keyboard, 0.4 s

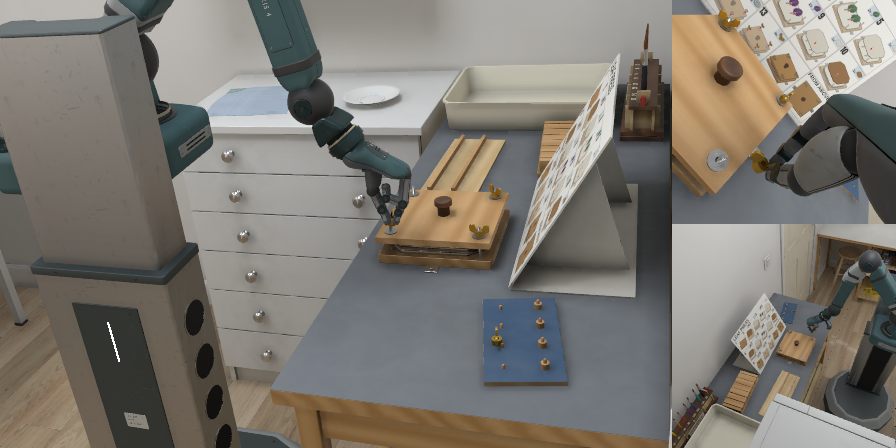R 19 609 1247, -3 99 -10, 98 0 -20, 0, tips 15 42 124, 17 54 126, 6 45 63. Base. Camera 711, -5 44 90, 99 12 0

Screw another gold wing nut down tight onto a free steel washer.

> a6 f3 w7 q1 thumb 1 0 1
